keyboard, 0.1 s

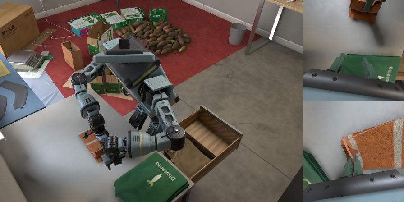R -260 1332 1015, 14 97 -20, -52 24 82, 6. L -174 1239 842, -3 99 16, 85 -6 53, 55. Base. Camera 1558, 1 68 74, 100 -2 0

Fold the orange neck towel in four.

R> f2 s1 x1
